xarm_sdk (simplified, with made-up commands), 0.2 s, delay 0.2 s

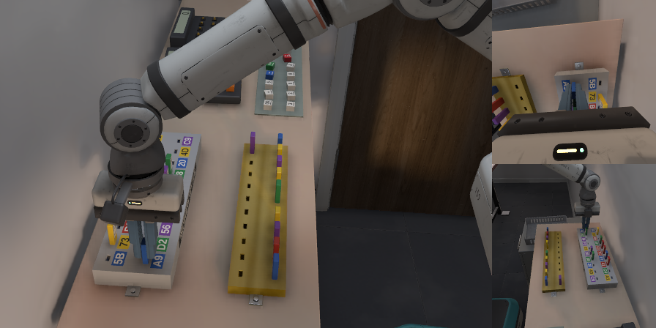R 692 209 27, 0 0 -100, 100 6 0, 7. Camera 498 773 636, 8 -78 -62, -99 -12 3
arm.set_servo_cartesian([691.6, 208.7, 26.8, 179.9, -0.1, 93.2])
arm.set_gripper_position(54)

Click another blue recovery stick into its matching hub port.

arm.set_servo_cartesian([690.9, 208.9, 29.4, 179.9, -0.1, 93.2])
arm.set_gripper_position(169)
